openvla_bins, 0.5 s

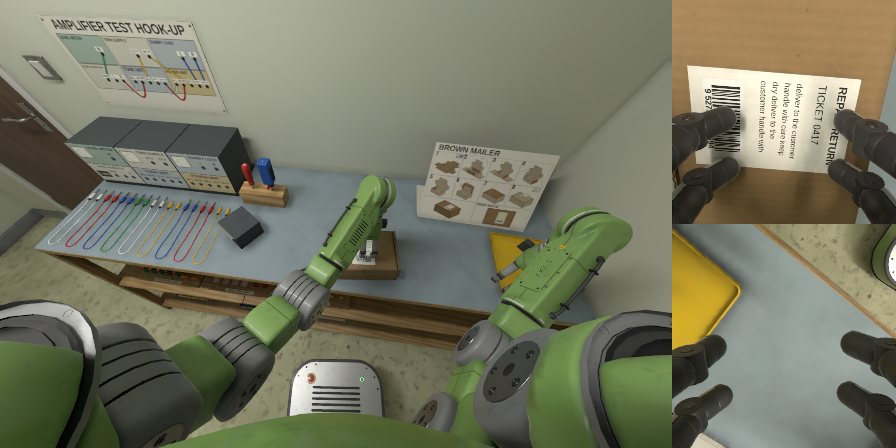R 495 146 647, 5 53 85, -86 45 -23, 70, tips 18 -43 145, 18 43 145, -18 43 145, -18 -43 145. L 102 67 782, 0 58 82, 0 -82 58, 60, tips 18 38 147, 18 -38 147, -18 -38 147, -18 38 146. Base. Camera 783, 0 -58 -81

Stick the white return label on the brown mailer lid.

128 128 128 128 128 128 142 128 128 128 128 128 128 128 128 128 128 128 128 129 131 130 128 128 128 121 128 128 128 128 128 128 128 128 128 128 128 128 128 128 128
